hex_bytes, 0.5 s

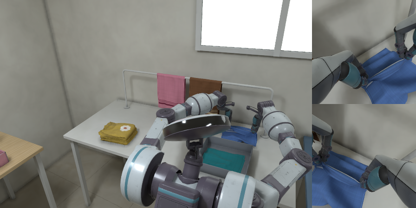R 647 945 1431, -21 98 -6, 47 15 87, 0, tips 20 50 154, 30 65 155, 6 65 154. L 489 941 1526, 4 98 -22, -56 -16 -82, 0, tips 20 -46 154, 30 -62 155, 6 -61 154. Base. Camera 1816, -2 44 90, 100 4 0

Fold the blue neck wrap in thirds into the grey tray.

7F69708E386B7F9843FFF8008008008008008008008008007A465A8EA7A27F0831FFD800800800800800800800800800800800800
